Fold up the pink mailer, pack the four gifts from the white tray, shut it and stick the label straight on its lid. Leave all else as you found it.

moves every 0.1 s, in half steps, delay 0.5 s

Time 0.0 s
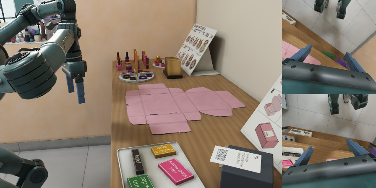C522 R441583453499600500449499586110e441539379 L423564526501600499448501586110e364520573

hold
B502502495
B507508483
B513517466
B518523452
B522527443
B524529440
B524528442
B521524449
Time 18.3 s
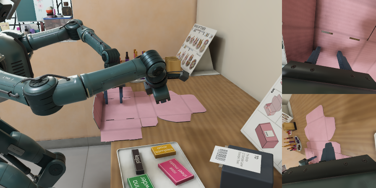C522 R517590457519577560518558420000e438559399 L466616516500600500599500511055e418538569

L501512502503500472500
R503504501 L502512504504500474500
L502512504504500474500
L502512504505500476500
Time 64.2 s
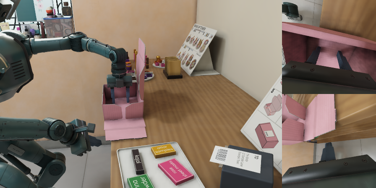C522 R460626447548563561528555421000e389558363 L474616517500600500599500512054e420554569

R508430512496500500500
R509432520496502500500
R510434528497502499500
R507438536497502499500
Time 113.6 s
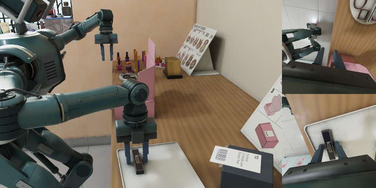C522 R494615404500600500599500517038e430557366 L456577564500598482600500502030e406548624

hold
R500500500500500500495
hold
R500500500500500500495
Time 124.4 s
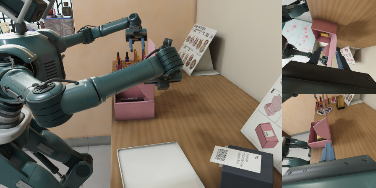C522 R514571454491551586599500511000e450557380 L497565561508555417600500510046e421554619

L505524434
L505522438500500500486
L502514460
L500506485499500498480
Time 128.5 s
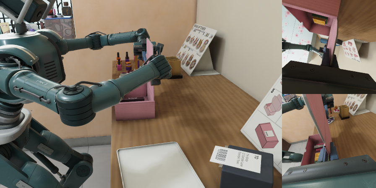C522 R508578491490542590599500511009e460562390 L506573530509542410599500510003e433561611

hold
hold
hold
L500500500
L497496523
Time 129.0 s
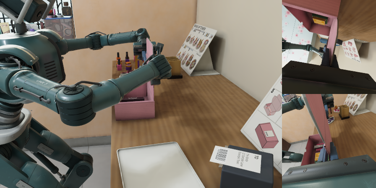C522 R508578491490542590599500511009e460562390 L506573530509542410599500510008e433561611

L494486564
L493480593e467492524
L494482599e472484521
L503490580500502500491e486492508
L520506550
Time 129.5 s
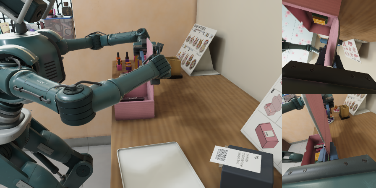C522 R507578491490543590599500511009e460562390 L506573530509542410599500510022e433561611

L530520513500500500482
L526528484
L515528465
L504526454
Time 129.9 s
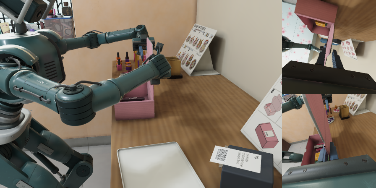C522 R507577491490543590599500511009e460562390 L505570545510542410599500510022e427559615

L487520457500500500513
L470512472
L467504484500500500518
L472502486
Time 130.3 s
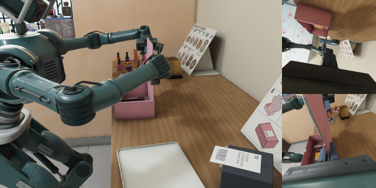C522 R508578491491542590599500511009e460562390 L509573552509542410600500510000e431560613

L481502482501500502514e486496508
L487502480e495490504
L491502480500502500519e500496500
L494502476
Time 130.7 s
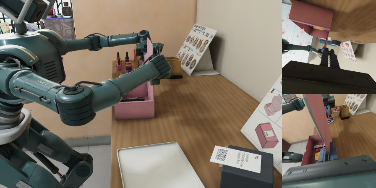C522 R508578491490542590599500511009e460562390 L508577544509542410600500510006e430563613

L498500470500500500517
L501502462
L502502455
L506502449500502500495
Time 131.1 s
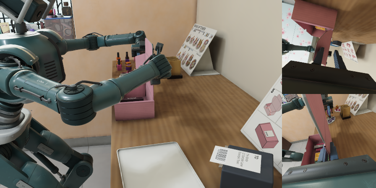C522 R507578491489543590599500513009e460562390 L503577541510542410599500511033e427562615

L510500449500500500481
L512500458
L513498470500500500478
L513498479e515490489
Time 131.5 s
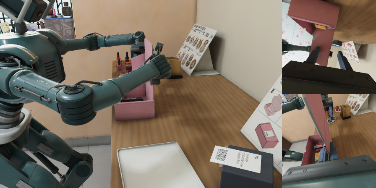C522 R507578491488543590599500513009e460562391 L502577536510542410599500511058e428562614

L511500484500500500482e513492490
L508500490
L506500493500498500482
L500500496
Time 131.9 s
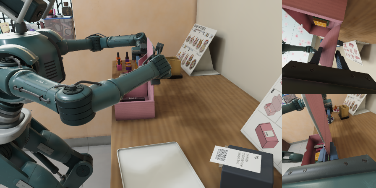C522 R508578491491542590599500510009e459562390 L504578525509542410599500510040e434563610

hold
R499500503 L499498498
hold
hold
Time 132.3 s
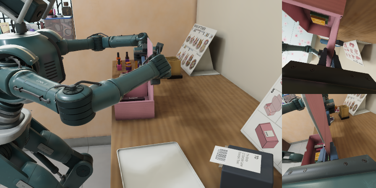C522 R508577491491542590599500511009e459562390 L506577521508542410600500509013e437562608

R497498497500502500510
R495496494500502500518
R495496489
R496496486500502500520
R496494482
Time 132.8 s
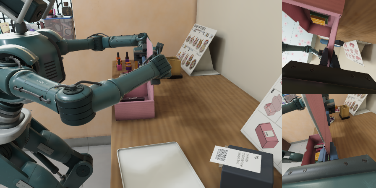C522 R507577491490542590599500511009e460562390 L506577521508542410600500509009e437562608

R496490476500500500513
R498486457
R501478438
R511468432496500500500
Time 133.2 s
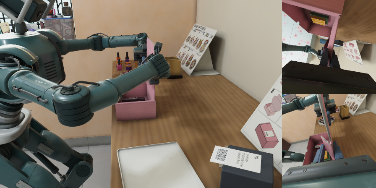C522 R506577489491543590599499511031e458562389 L506577521509542410599500510009e437562608

R522460437489500500484
R533454457482500499500
R539454474479500498472
R540456486477500497500
